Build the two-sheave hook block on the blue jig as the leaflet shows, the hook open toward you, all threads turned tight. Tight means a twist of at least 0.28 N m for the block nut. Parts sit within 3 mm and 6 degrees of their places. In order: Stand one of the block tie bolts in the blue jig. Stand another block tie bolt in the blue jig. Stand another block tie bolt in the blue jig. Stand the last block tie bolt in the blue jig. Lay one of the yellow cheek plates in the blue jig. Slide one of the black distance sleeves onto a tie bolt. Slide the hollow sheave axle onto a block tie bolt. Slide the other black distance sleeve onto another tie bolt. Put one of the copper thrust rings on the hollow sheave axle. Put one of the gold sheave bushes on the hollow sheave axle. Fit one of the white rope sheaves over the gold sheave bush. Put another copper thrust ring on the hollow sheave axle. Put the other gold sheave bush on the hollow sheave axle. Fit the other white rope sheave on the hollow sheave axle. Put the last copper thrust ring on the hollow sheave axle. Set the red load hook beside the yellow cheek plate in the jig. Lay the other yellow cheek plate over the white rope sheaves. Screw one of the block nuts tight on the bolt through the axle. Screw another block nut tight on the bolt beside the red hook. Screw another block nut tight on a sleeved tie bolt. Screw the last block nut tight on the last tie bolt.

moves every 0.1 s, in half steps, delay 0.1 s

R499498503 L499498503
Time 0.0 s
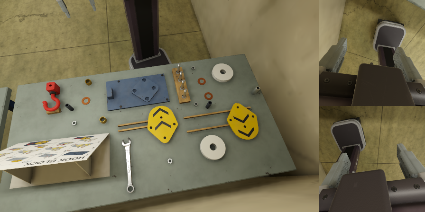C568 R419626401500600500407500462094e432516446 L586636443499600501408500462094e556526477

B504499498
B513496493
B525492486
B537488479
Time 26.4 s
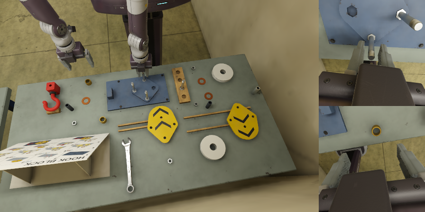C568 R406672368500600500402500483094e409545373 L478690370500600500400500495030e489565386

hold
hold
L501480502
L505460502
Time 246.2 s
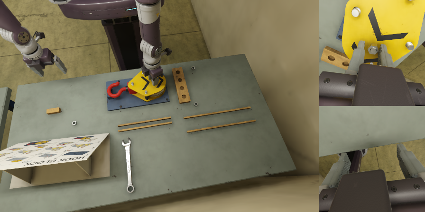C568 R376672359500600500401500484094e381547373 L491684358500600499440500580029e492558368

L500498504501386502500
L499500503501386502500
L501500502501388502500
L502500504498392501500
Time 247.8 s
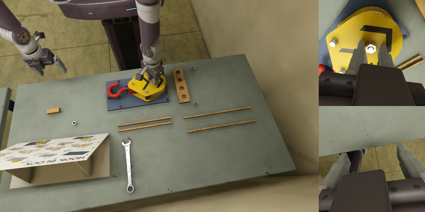C568 R376672359500600500401500484094e381547373 L491684358500600500583500444029e491558368

L501498502500494500500
hold
hold
hold
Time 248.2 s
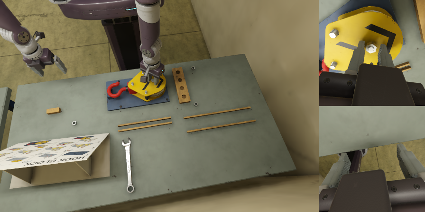C568 R376672359500600500401500484094e381547373 L491684358500600500587500450029e491557367

hold
L500500504
L501500506
hold
hold
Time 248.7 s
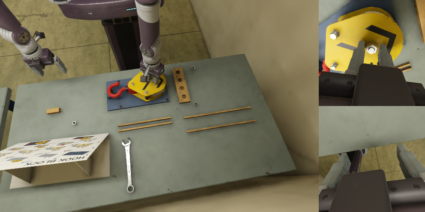C568 R376672359500600500401500484094e381547373 L491684358500600500586500450029e491558368

L501498502500508500471
L501500502500520500500
L501500502500556500500
L501500502499592498500
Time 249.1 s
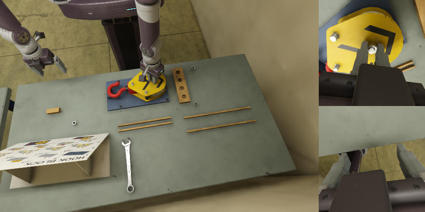C568 R375672359500600500401500484094e381547373 L491684358500600500575500433018e491558368

L501500502499610498500
L501500502499614498500
L503500501499612498500
L503500501499610498500
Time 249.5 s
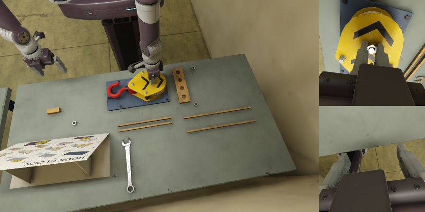C568 R375672359500600500401500484094e381547373 L491684358500600500512500401018e491558368

L503500501499612498500
L503500501499614498500
L503500501499612498500
L503500501497610499500
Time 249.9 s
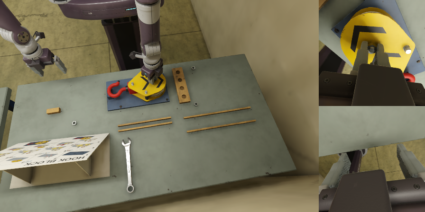C568 R375672359500600500401500484094e381547373 L491684358500600500434500424018e491558368

L503500501497610499500
L503500501497608499500
L503500501497610499500
L503500501499610498500
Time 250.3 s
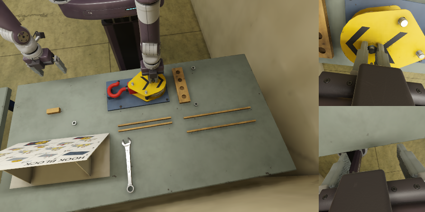C568 R375672359500600500401500484094e381547373 L491684359500600499400500507018e491558367

L503500501501610497500
L502500499499612498500
L502500499499612498500
L502500499499612498500
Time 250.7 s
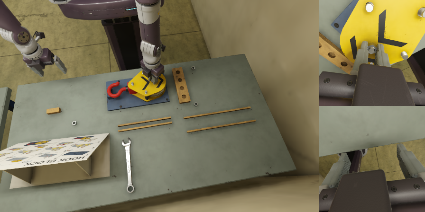C568 R375672359500600500401500484094e381547373 L491684359499600500438500578018e492558367

L502500499498612496500
L502500499498612496500
L503500501498612496500
L503500501499608498500
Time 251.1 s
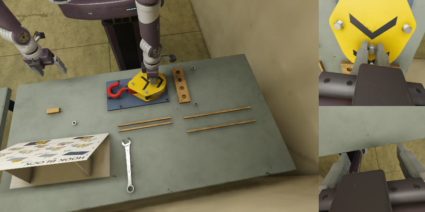C568 R375672359500600500401500484094e381547373 L491685359499600500505500600018e491558368

L503500501499572498500
L503500501499530498500
hold
hold
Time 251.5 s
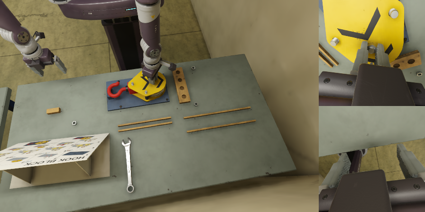C568 R375672359500600500401500484094e381547373 L491685358500600500544501590018e491558368

L503500501500504500517
hold
hold
hold
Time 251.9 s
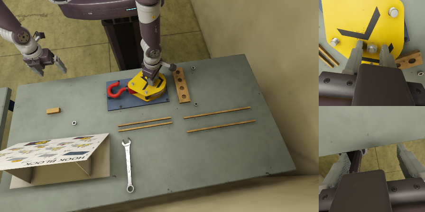C568 R376672359500600500401500484094e381547373 L491685358500600500546500589035e492558368

L499498503
hold
hold
hold
R507506487500496500460 L507482505500494500500
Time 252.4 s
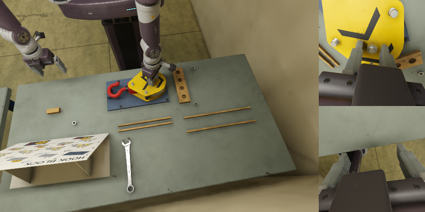C568 R375672359500600500401500484094e381547373 L491685358500600500546500589035e491558368

R516516470500494500460 L514468511500486500500
R525528447500490500460 L527468518500468500500
R533536427500486500481 L539474525500452500500
R537542418498484501500 L551484530500440500500
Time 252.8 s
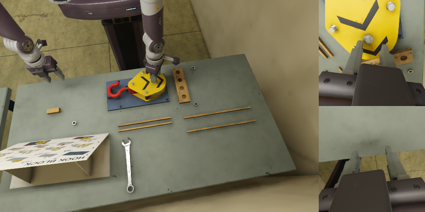C568 R379677351500600501402500478037e384551368 L495679361500600499530501595035e494553370

R541544412498482501500 L558488535501432502500
R541544412497482499500 L561490541501426502500
R540544410497482499500 L565490541500422500500
R537544414497484499500 L566490543500420500500
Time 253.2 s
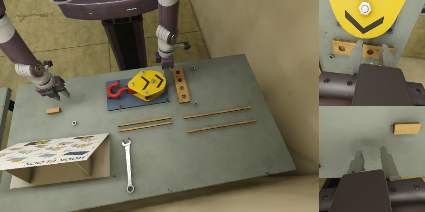C568 R388688330500600501407500464035e392566354 L508676368499600499473501596035e507550378

R534540420497484499500 L566490543500418500500
R531534433497486499500 L566490543502418499500
R525526447497488499500 L567490540502418499500
R517518462497492499500 L567490540500420500500
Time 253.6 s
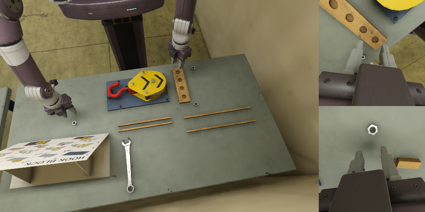C568 R394695316500600501410500456035e396575349 L521675376500600499428500569035e516548384

R510510475 L565490541500420500500
L563490540500422500500
L558490535502428499500
R501498502500498500500 L550492528502440499500
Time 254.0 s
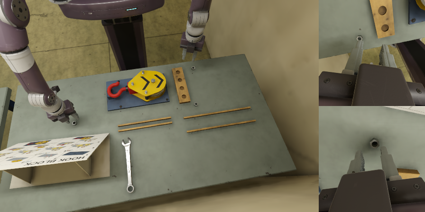C568 R396697311500600500411500454035e398580347 L534673384499600499402500518035e528546390

L539492523502454499500
L528494515500468500500
L517496512500480500500
L510496506500490500500
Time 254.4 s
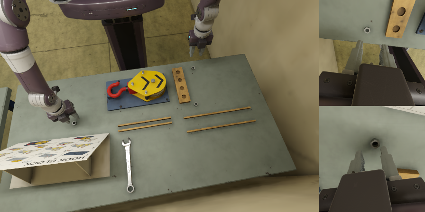C568 R396697311500600500412500453035e398580347 L541672388499600499401499485035e536545394

hold
hold
hold
hold
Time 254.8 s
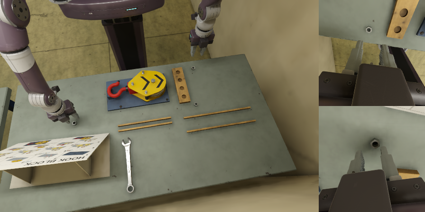C568 R396697311500600500412500453035e398580347 L542672389499600499401499484035e537545394

R498498501
L497498499
hold
hold
hold
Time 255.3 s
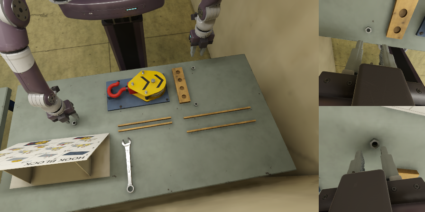C568 R396697311500600500412500453035e398580347 L542671388499600499401499484035e537545394

R499506498500502500500
R496512493500506500500
R496518488500508500500
R495520487497508499500
R496522493
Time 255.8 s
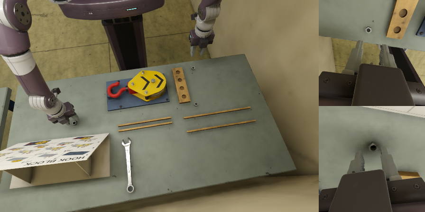C568 R396701309500600501410500457035e398585346 L542671388499600499401499484035e537545394

R497520499500502500500
R500514500
R501508502
hold
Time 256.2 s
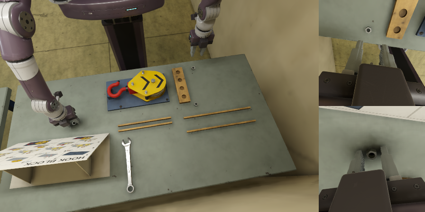C568 R395704308500600501409500458035e397588345 L542671388499600499401499484035e537545394

R499500503
hold
hold
R498498501500500500465
hold
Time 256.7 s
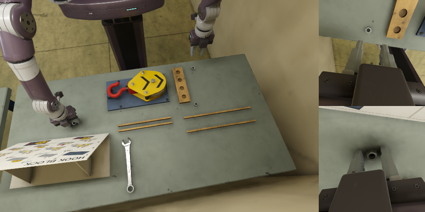C568 R395705309500600500409500458035e397589345 L542671388499600499401499484035e537545394

hold
hold
R501498502
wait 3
R504482504500492500500
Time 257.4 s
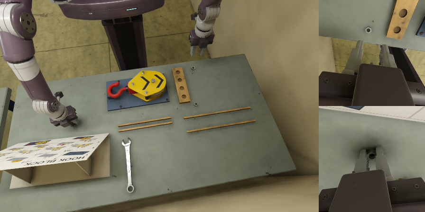C568 R396705309500600500409500458018e398589345 L542671388499600499401499484035e537545394

R514466511500482500500
R529464521500466500500
R542472530500450500500 L499500503
R557474536500434500500
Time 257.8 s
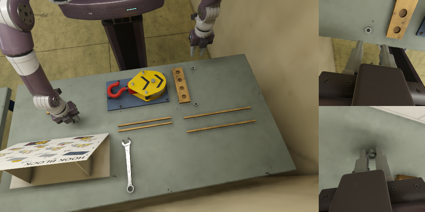C568 R400699311500600500418500442018e400583346 L542672388499600499401499484035e537545394

R565474541502424499500
R570476545502418499500
R573474546502414499500
R572474549502416499500
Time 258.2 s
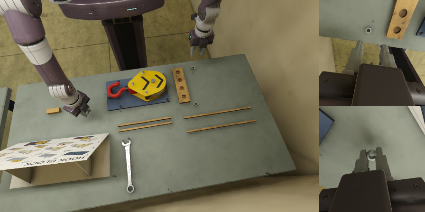C568 R414694320499600500462499408018e409575350 L542672388499600499401499484035e537545394

R573474551501414497500
R570476550501414497500
R569476548502416499500
R569474548502416499500
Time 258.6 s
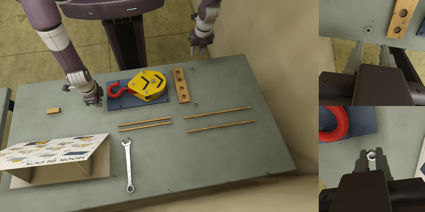C568 R429689330500600500524500403018e420568355 L542672388499600499401499484035e537545394

R570474550502414499500
R567474549502414499500
R567476549501416497500
R566476550501416497500
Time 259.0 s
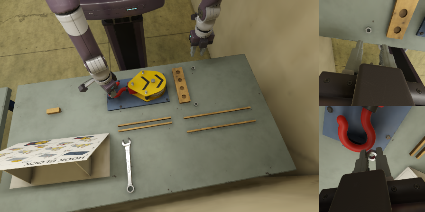C568 R447683341500600500581500442018e433561364 L542672388499600499401499484035e536545394

R565476548502416499500
R563474544502418499500
R557476543502424499500
R548480536502436499500
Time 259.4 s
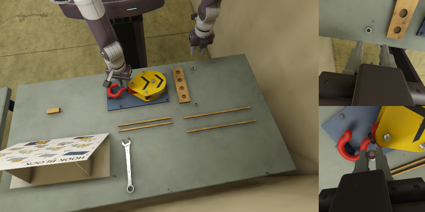C568 R458679349499600500600500490018e440558370 L542672388499600499401499484035e536545394

R539484528502448499500
R526490520501462497500
R516492514501476497500
R506496508500488500500
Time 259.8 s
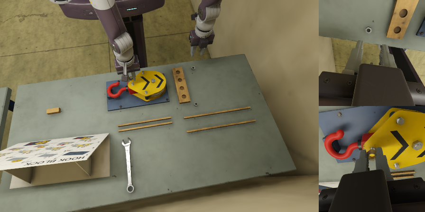C568 R466676355500600500597500525018e445556376 L542672388499600499401499484035e536545394

hold
R498498501
hold
hold
hold
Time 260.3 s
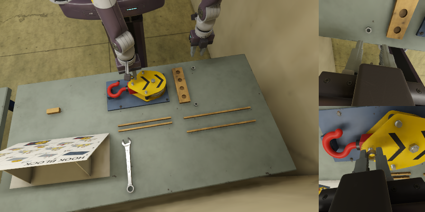C568 R467676355500600500596500528018e445555376 L542672388499600499401499484035e536545394

R497508495
R497518490
R495522487
R496518488
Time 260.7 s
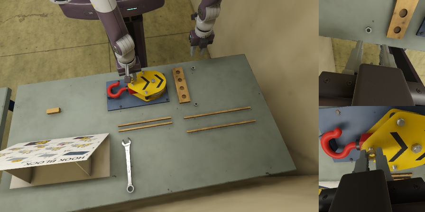C568 R467679353500600500596500528018e446559374 L542672388499600499401499484035e536545394

R495514494
R497510499
R496508502
R497508504
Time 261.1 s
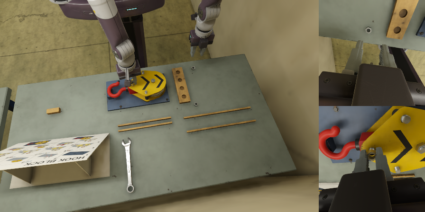C568 R466682352500600500596500528018e446561373 L542672388499600499401499484035e536545394

hold
R498500501
hold
hold
R498502501
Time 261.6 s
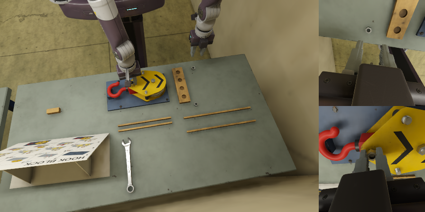C568 R466682352500600500596500528018e446562373 L542672388499600499401499484035e536545394

R498504501
hold
hold
R496502502500548500500
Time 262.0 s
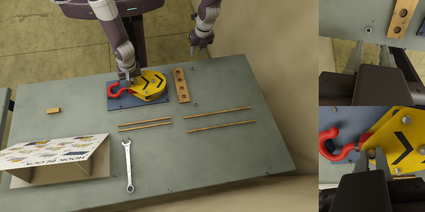C568 R466683352500600500596500528018e446562373 L542672388499600499401499484035e536545394

R496502502500598500500
R496502502500616500500
R496502502500620500500
R496502502500620500500
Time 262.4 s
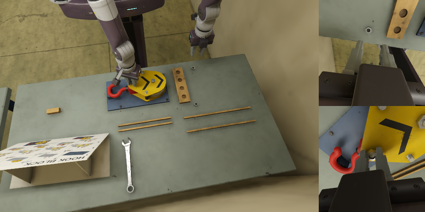C568 R466683352500600500593500463018e446562373 L542672388499600499401499484035e536545394

R496502502500620500500
R496502502500620500500
R497502504500620500500
R499502503500620500500
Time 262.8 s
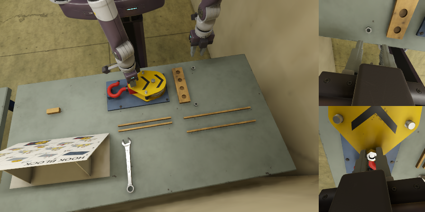C568 R466683352500600500532500405018e446562373 L542672388499600499401499484035e536545394

R498502501500620500500
R498502501500622500500
R499502503500620500500
R499502503498618501500
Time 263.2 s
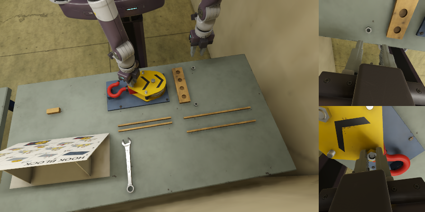C568 R466683352500600500438500422018e447562372 L542672388499600499401499484035e536545394

R498502501498618501500
R498502501500620500500
R498502501500620500500
R498502501498620501500
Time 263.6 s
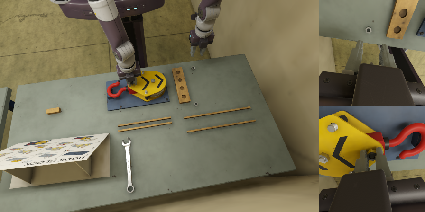C568 R466683352500600500400500496018e447562372 L542672388499600499401499484035e537545394

R498502501498620501500
R498502501500620500500
R498502501500620500500
R498502501498620501500
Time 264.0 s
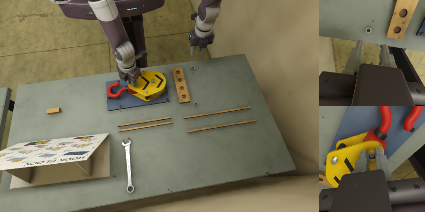C568 R466683352500600500433500574018e447562372 L542672388499600499401499484035e537545394

R498502501498620501500
R498502501500620500500
R498502501500614500500
R496500502500570500500
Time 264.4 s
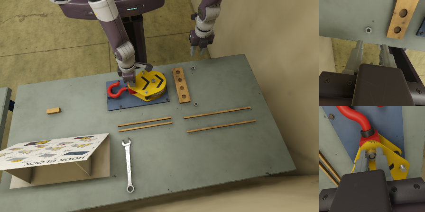C568 R467683352500600500503500600018e447562372 L542672388499600499401499484035e537545394

R496500502500526500500
hold
hold
R498500501500494500511
R498500501500482500500
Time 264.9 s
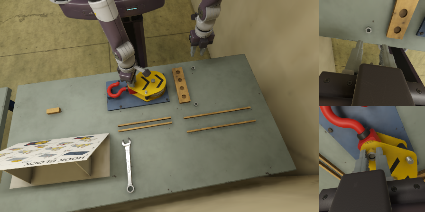C568 R466683352500600500523500597018e447562372 L542672388499600499401499484035e536545394

R498500501500444500500
R499498503500404500500
R497498504500384500500
R497498504500382500500
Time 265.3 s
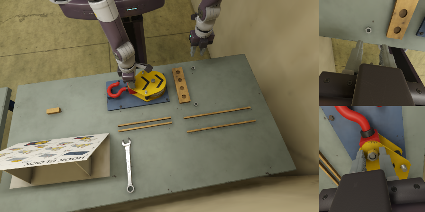C568 R467684352500600500485500599029e447562372 L542672388499600499401499484035e536545394

R496498502500382500500
R498498501502384499500
R498498501502382499500
R498500501500384500500
